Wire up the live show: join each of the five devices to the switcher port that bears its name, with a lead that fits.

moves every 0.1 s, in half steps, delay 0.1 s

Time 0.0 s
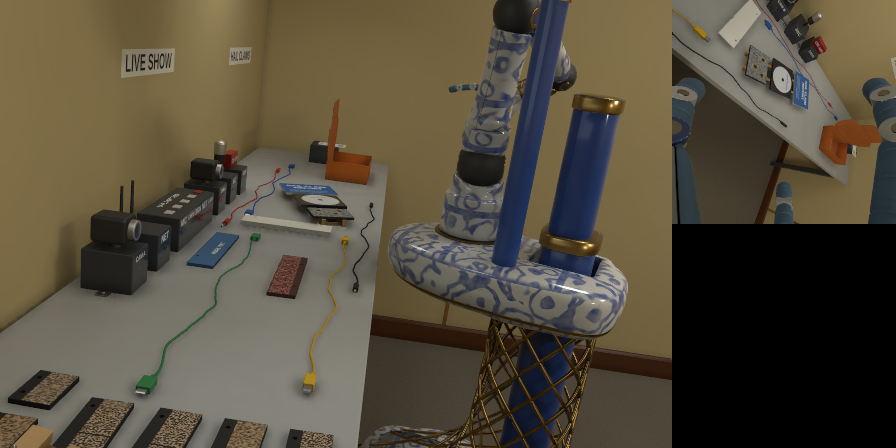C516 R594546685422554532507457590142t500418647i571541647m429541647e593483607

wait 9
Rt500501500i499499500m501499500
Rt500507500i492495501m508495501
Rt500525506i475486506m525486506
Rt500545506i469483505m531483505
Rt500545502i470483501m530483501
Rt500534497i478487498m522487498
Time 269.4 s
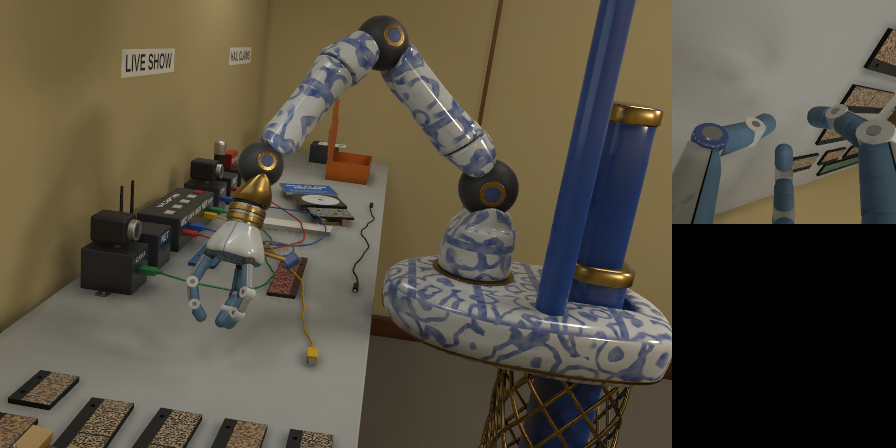C516 R468614486486587453474451417033t500483647i528516646m480511647e523506558

R535506430490464501500
R528506440493470500500
R522504455495480501500
R513502475497490501500
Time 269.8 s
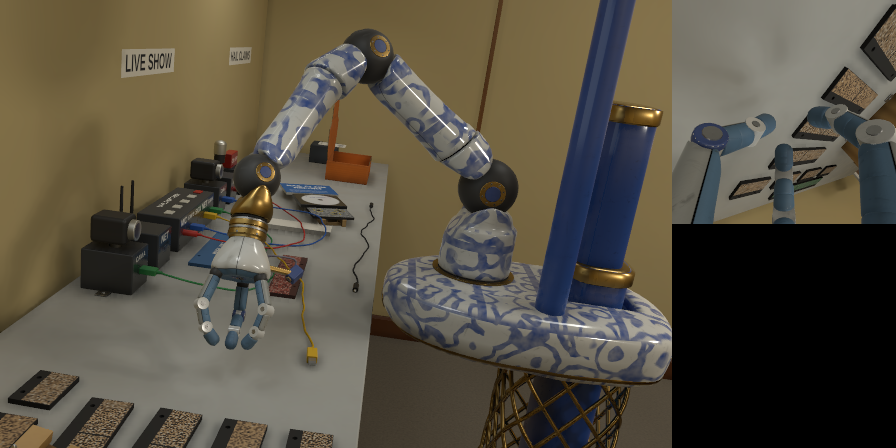C516 R475615471497585447495447415033t500483647i528516646m480511647e517512556

R504500493
hold
hold
B499498500
B494492500
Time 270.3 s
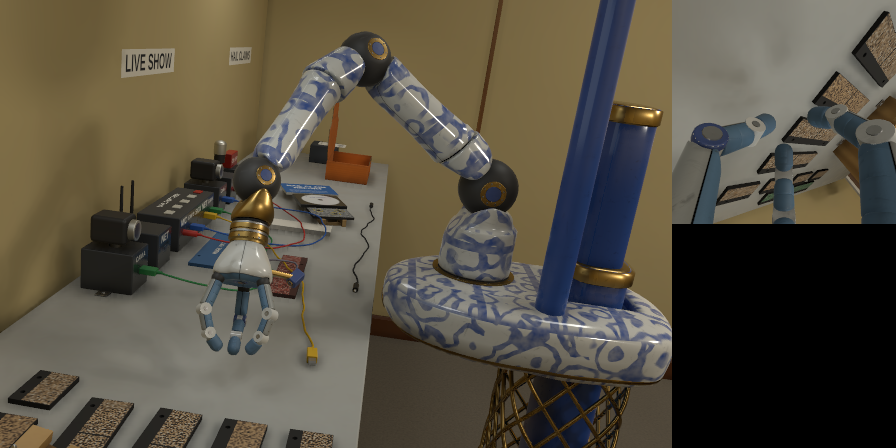C516 R476615469498584446497446416033t500483647i528516646m480511647e516514556

B488483501
B482474501
B477467501
B474462501
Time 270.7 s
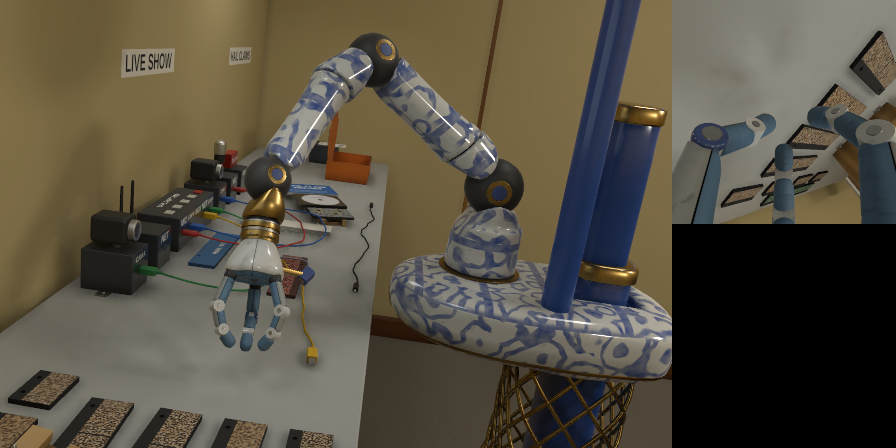C516 R481615475498584446498446416033t500483647i528516646m480511647e521514561

B472459502
B472459502
B473461501
B477466501
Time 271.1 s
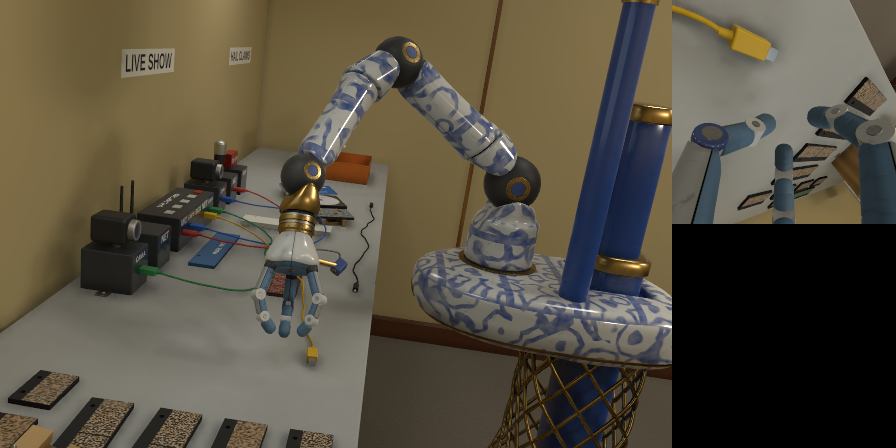C516 R497615492499584446498446416033t500483647i528516646m480511647e538514580

B481472501
B486480501
B492489500
hold
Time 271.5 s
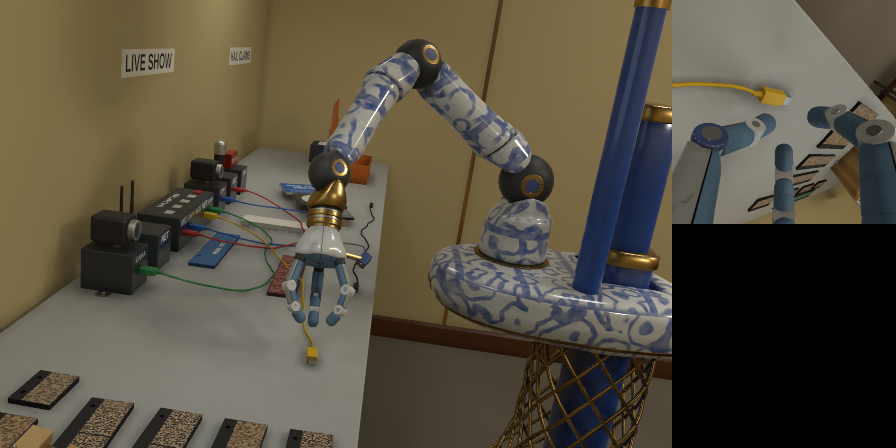C516 R505615501499584446498446416033t500483647i528516646m480511647e544514588

hold
hold
hold
Rt500511499i495497500m497502500
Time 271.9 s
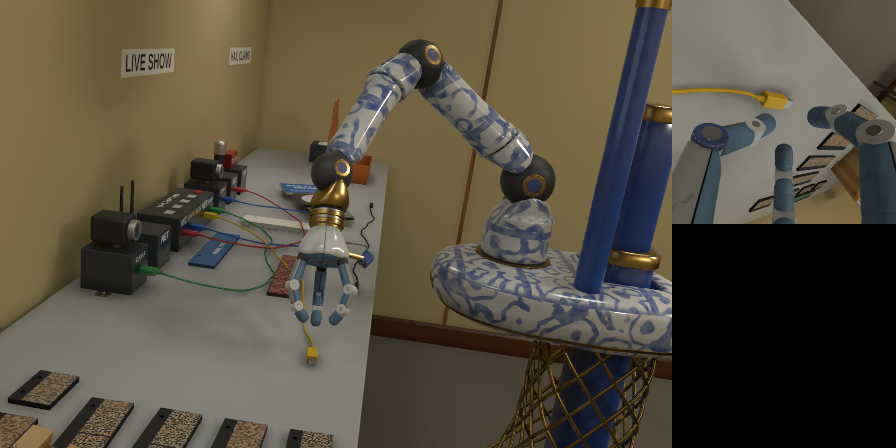C516 R506615502499584446498446416033t500483647i528516646m480511647e545514588

Rt500530484
Rt500538469
Rt500532463
hold
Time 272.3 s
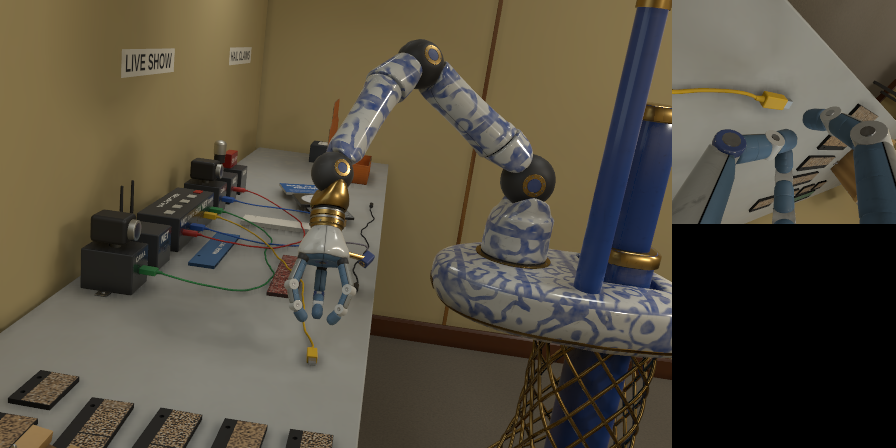C516 R506615502499584446498446416027t500512631i523514646m477513647e545514588

Rt500507487
Rt500501493
hold
hold
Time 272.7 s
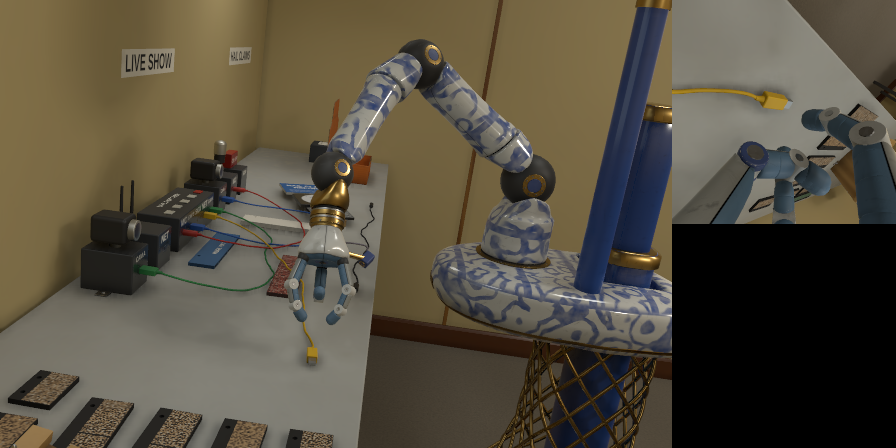C516 R506615502499584446498446416039t500529604i523514646m477513647e545514588

R497520498500496500500t500500498
R496542495500494500500
R496554495498494499500
R498554496500496500500t500500501
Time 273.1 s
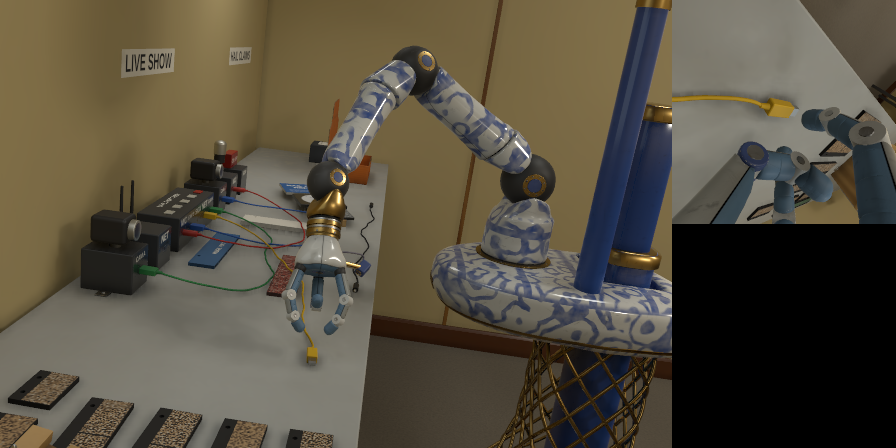C516 R505621501500584446500446416039t500529601i523514646m477513647e543517588

R498544499500498500500
R498530499
hold
R500504500
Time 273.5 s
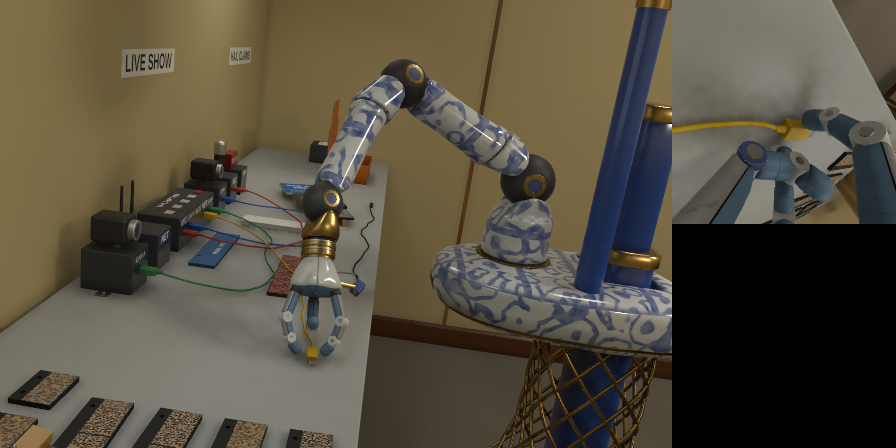C516 R505629501502584446501446416039t500529602i523514646m477513647e538524587

hold
hold
Ri491495500m508495500
Ri491494500m510494500
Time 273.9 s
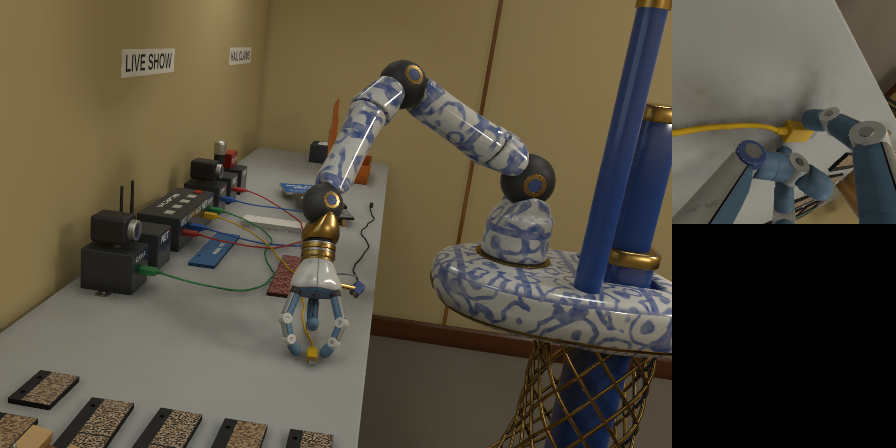C516 R505629501501584446502446416038t500529602i522513646m477513647e538525587

hold
hold
Ri496498499m504498499
Ri495497499m505498498
Ri493497499m507497498
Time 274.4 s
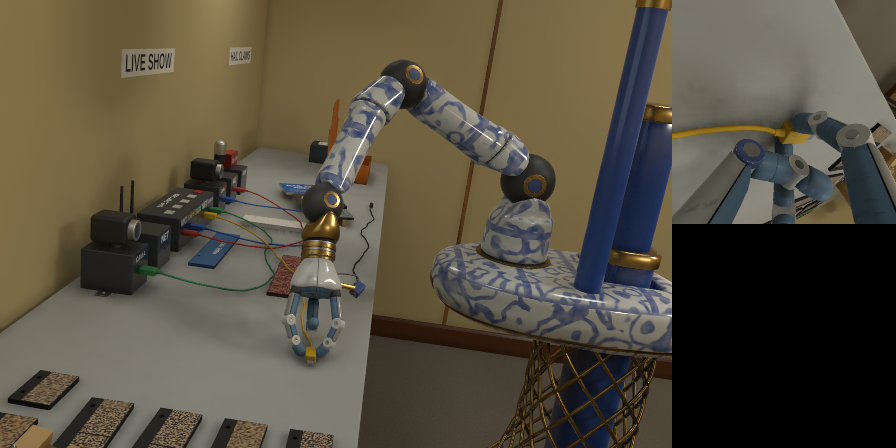C516 R505629501501584446502446416026t500529602i515508647m485508647e538524587

Ri492497498m508497497
Ri491497497m509497497
Ri490497496m510497496
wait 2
R500490500
R500478500
R500464500
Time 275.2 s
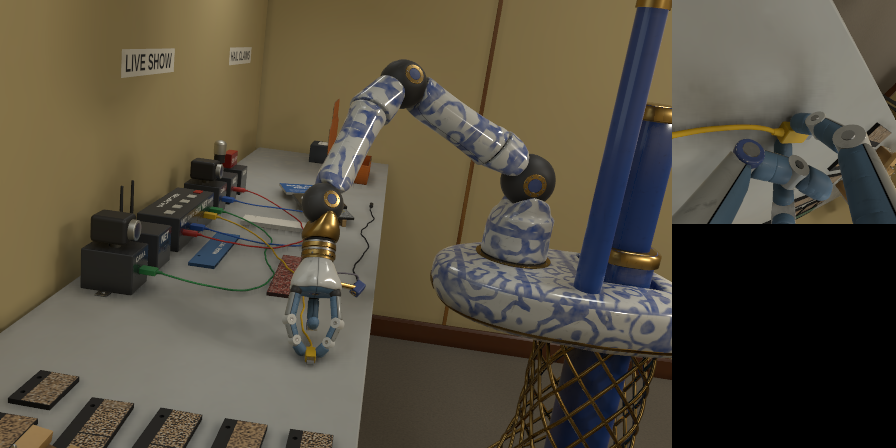C516 R505629501501584446502446416024t500529602i514507648m486507647e538524587

R500458500
R500470500
hold
hold
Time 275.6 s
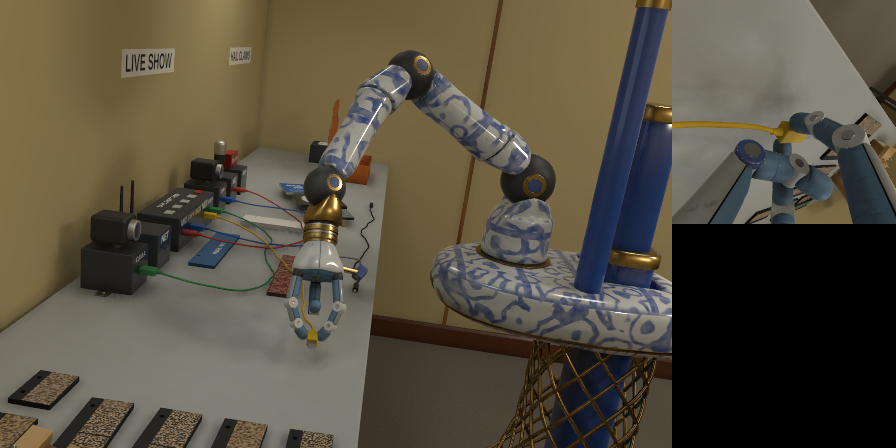C516 R505621501501584446501446416024t500529602i514506648m486506647e541519588

hold
R499478506500502500500
R494454515500508500500
R485434537500518500500
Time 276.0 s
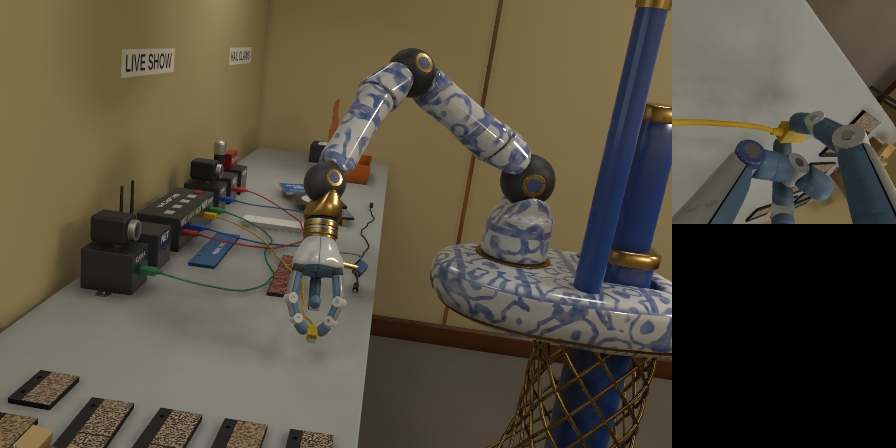C516 R504618502501584446500446416024t500529602i514506648m486506647e542518588

R475424557500528500500
R468420570500534500500
R466422573500536500500
R464426576500536500500
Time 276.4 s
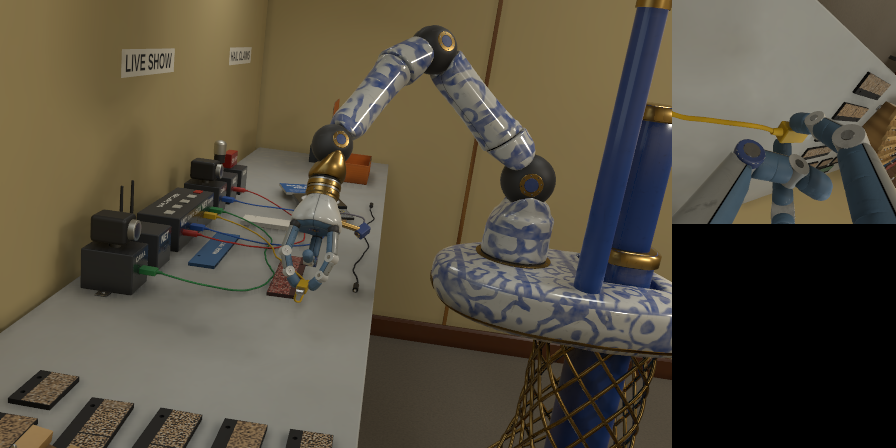C516 R499602514489584447483446418024t500529602i514506648m486506647e552506595

R463428578500536500500
R463428578500536500500
R462428575500536500500
R462428575500536500500
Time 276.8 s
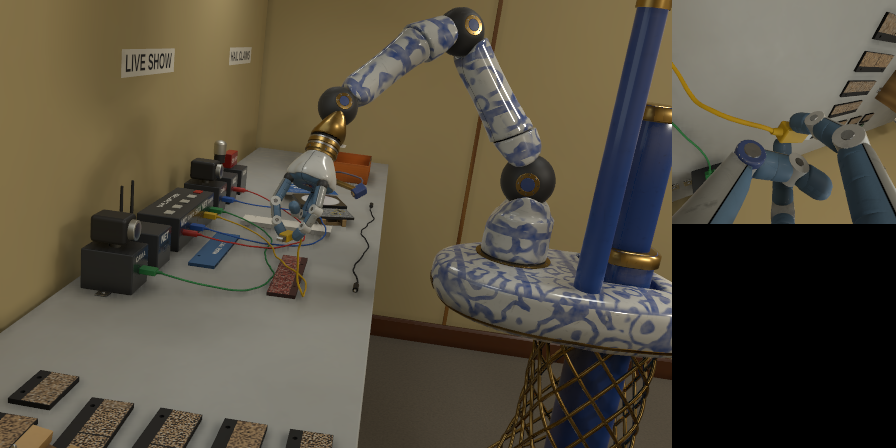C516 R490585533473584452459445427024t500529602i514506648m486506647e568494600

R461428577500536500500
R461430577503536499500
R458436580503538499500
R451450583500538500500
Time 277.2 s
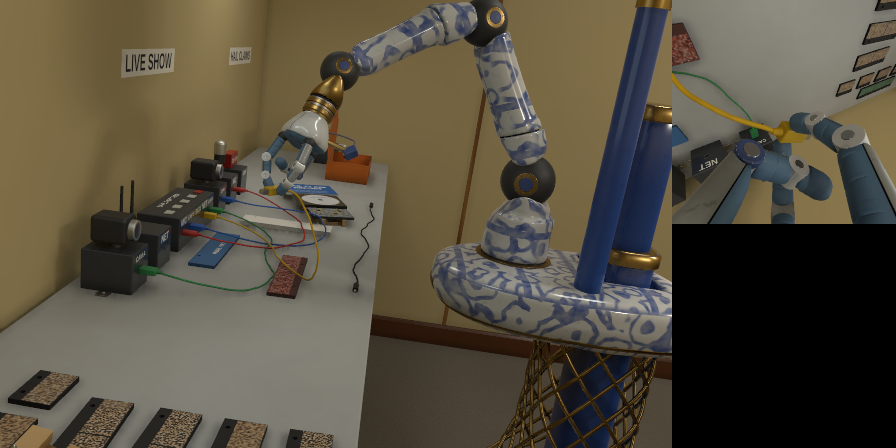C516 R482571548463584460443446438024t500529602i514506648m486506647e575490600

R446468587500536500500
R440500585502536501500
R438530577502538501500
R440558567502538501500
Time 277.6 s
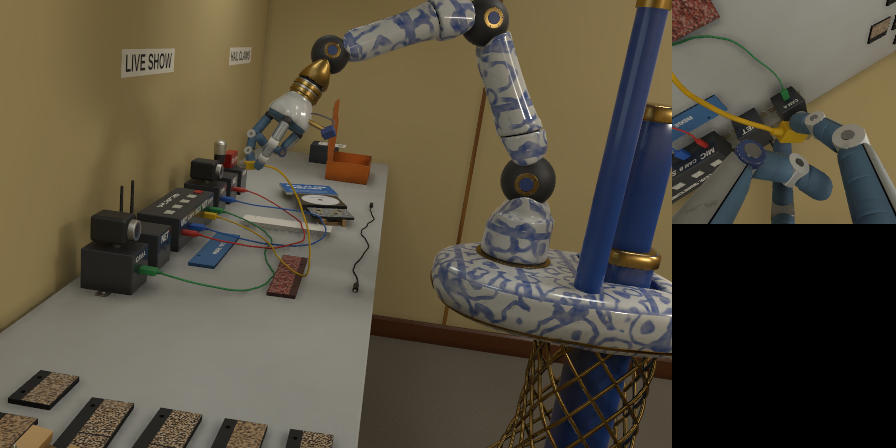C516 R470567567454584471428446456024t500529602i514506648m486506647e576490600

R444576555502536501500
R450590542502536501500
R453596537501538503500
R452596534501538503500
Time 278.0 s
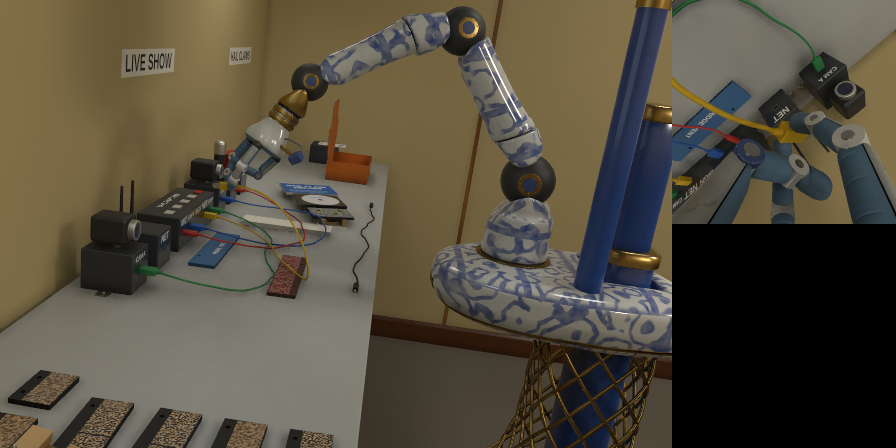C516 R458584578448584485419446477024t500529602i514506648m486506647e565495599

R452596534502536501500
R452598534502536501500
R455594534502534501500
R464576525502526501500
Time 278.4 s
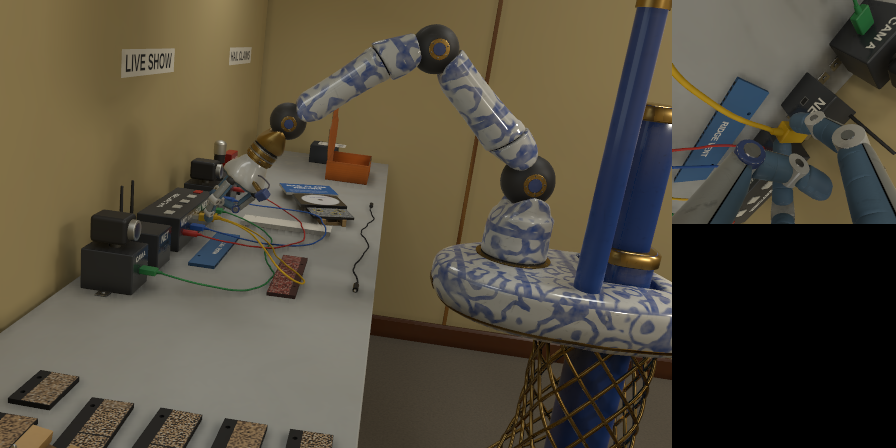C516 R448604587446584499416446499024t500529602i514506648m486506647e552506592

R474554517502518501500
R488528509
R496510502
hold
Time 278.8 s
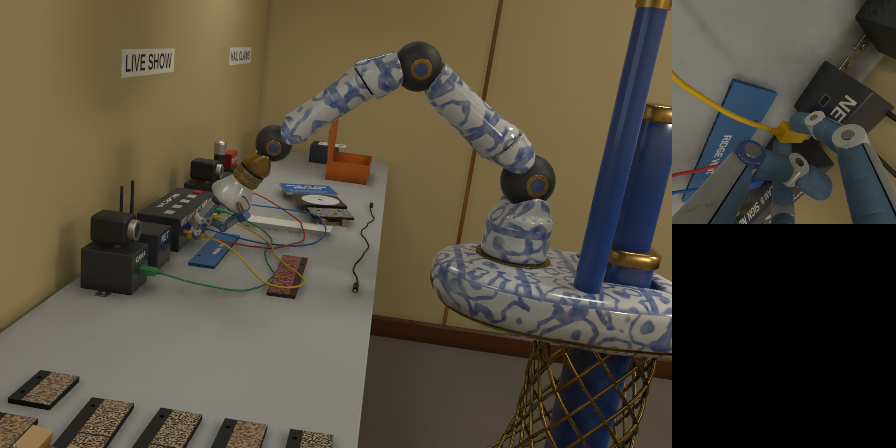C516 R443614591446584506416446508024t500529602i514506648m486506647e544515586

hold
hold
R495508492499500502500
R491516483
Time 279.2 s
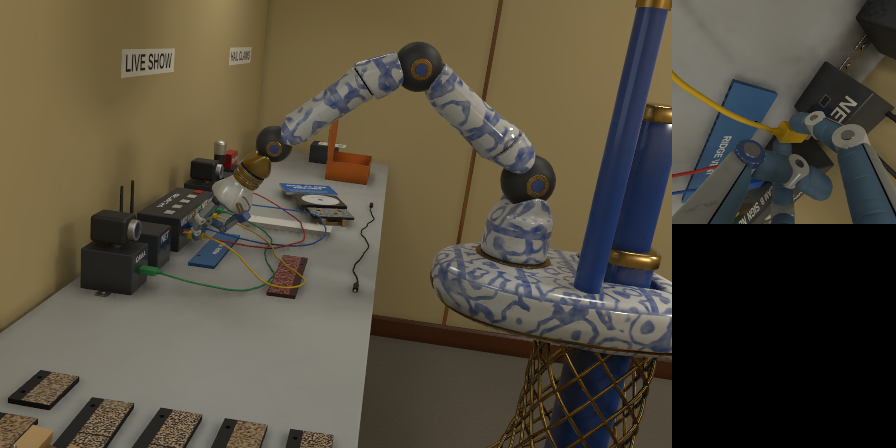C516 R443614590446584506416446508024t500529602i514506648m486506647e544515586

R488520477497500501500
R488522477
R484522479497498501500
R483520481
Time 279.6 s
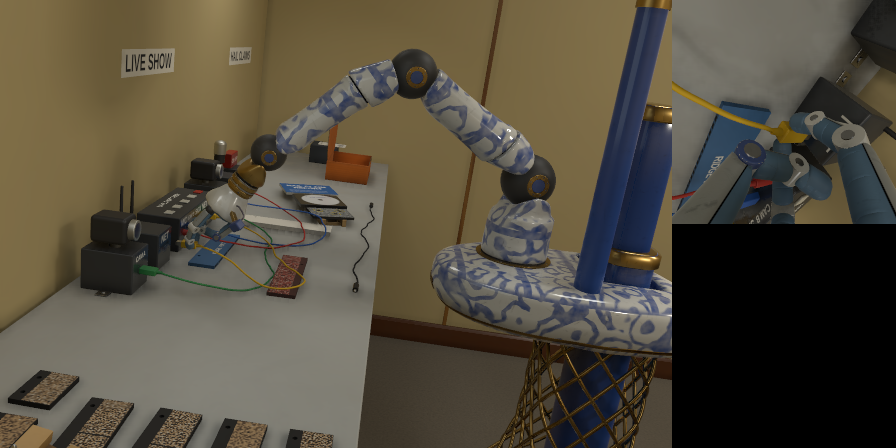C516 R440618586446584504417445509024t500529602i514506648m486506647e542519584

R485512486
R489506491
hold
R497500501
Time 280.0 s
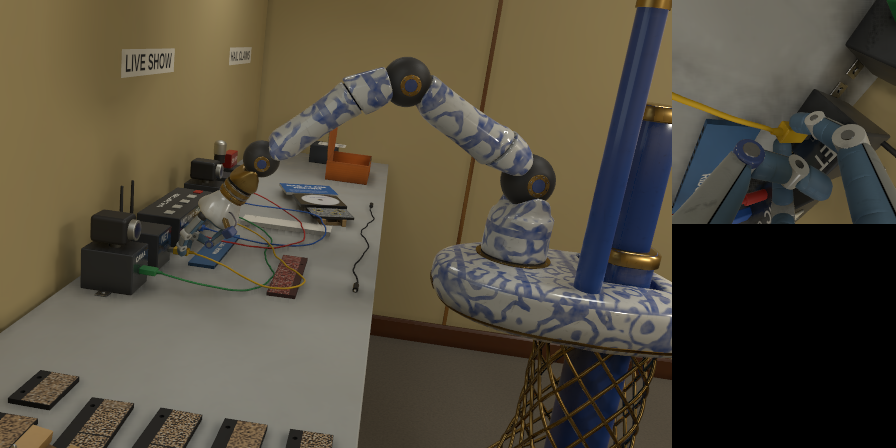C516 R437621583445584503417445509024t500529602i514506648m486506647e539523583

hold
hold
R497500501
R495500501
R492500502
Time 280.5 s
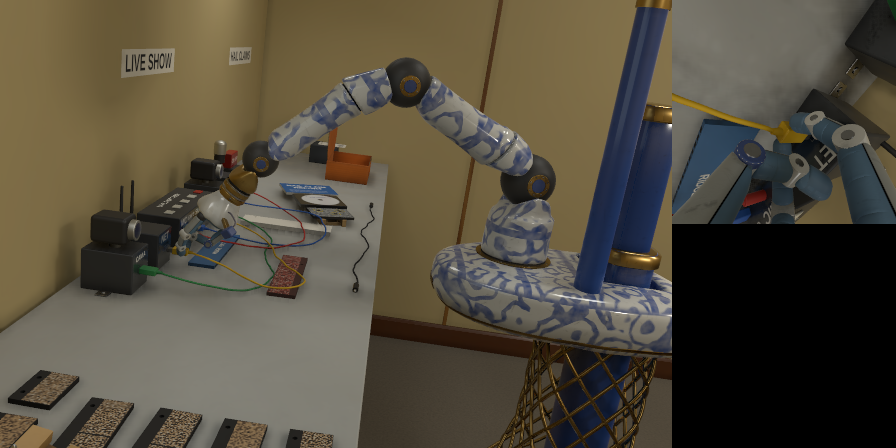C516 R437621583445584503417445509024t500529602i514506648m486506647e539523583

R490498501
R488498500
R488498500
R490498501
